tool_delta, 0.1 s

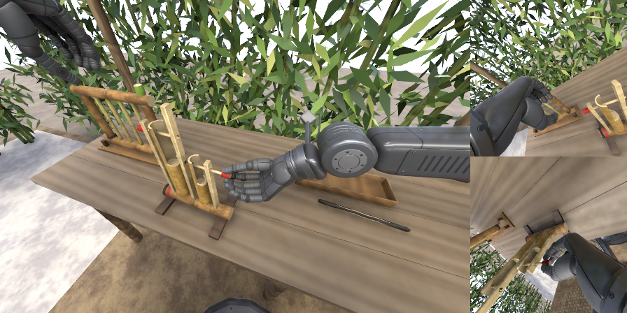R -16 274 237, -100 6 7, 7 98 16, 7, tips 15 36 125, 21 58 125, 3 57 126, -13 52 122, -28 54 109. L -275 73 311, 6 97 25, -22 26 -94, 31, tips 15 -24 124, 21 -70 125, 3 -70 126, -13 -71 121, -28 -73 109. Base. Camera 486, -1 68 73, 100 1 0

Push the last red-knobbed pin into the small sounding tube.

R500500503500501500493t499510497i499496498m500494498r500501500l500500500 L500500500500500500501t500500500i500500501m500501500r500500500l500500499 B500500500
